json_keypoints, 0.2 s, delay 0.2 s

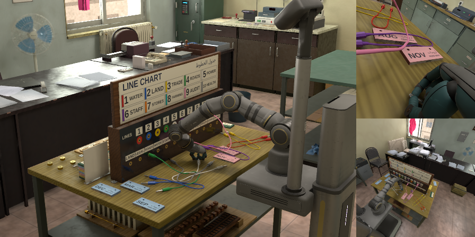R 512 -29 2, 21 -30 -93, -83 -56 0, 0, tips 14 32 89, 16 44 91, 5 38 53. Base. Camera -736 1706 942, 59 -74 -32, -79 -62 -1
{"arm": {"points": [487.1, 6.9, 113.5, 520.5, -23.7, 2.0, 504.0, -35.0, 1.9], "thumb": [14.3, 32.4, 89.4], "index": [16.0, 43.8, 90.9], "middle": [5.5, 37.6, 53.3]}, "base": [0.0, 0.0, 0.000]}

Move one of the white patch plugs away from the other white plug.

{"arm": {"points": [486.7, 6.2, 111.1, 520.4, -24.7, -0.3, 503.8, -36.0, -0.4], "thumb": [14.8, 33.9, 88.4], "index": [16.5, 41.8, 89.9], "middle": [5.5, 37.7, 53.3]}}
